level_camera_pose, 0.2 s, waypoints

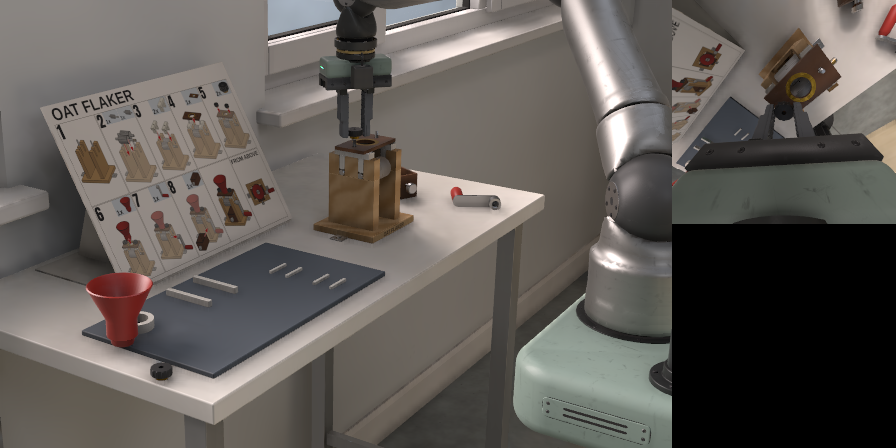R 36 466 1810, 0 100 0, 96 0 29, 26. Camera 647, 0 33 94, 100 -1 0
R509616702500600500596500529026

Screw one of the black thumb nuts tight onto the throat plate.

R509618702500600500596500529023
